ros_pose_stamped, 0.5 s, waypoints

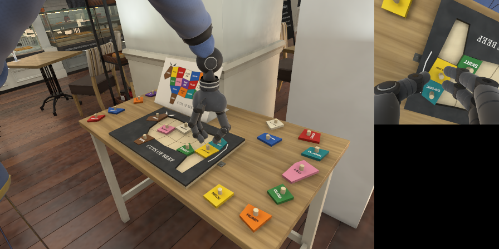R 211 -837 88, -1 5 -100, 54 84 4, 23, tips 0 -24 176, 15 23 178, -15 22 178. Base. Camera -459 -751 529, 87 -2 -49, -8 -99 -10
pose: {position: {x: 0.2108, y: -0.8366, z: 0.0877}, orientation: {x: -0.282, y: -0.959, z: -0.025, w: 0.011}}
gripper: {position: 0.0234}
thumb: {thumb_x: 0.0000, thumb_y: -0.0237, thumb_z: 0.1765}
index: {index_x: 0.0152, index_y: 0.0225, index_z: 0.1776}
middle: {middle_x: -0.0152, middle_y: 0.0219, middle_z: 0.1781}
base: {forward: 0.0000, left: 0.0000, turn_left: 0.000}

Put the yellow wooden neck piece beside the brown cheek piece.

pose: {position: {x: 0.0375, y: -0.8388, z: 0.0781}, orientation: {x: -0.288, y: -0.958, z: 0.000, w: 0.001}}
gripper: {position: 0.0244}
thumb: {thumb_x: 0.0000, thumb_y: -0.0243, thumb_z: 0.1765}
index: {index_x: 0.0152, index_y: 0.0226, index_z: 0.1775}
middle: {middle_x: -0.0152, middle_y: 0.0220, middle_z: 0.1780}
base: {forward: 0.0001, left: 0.0001, turn_left: 0.000}
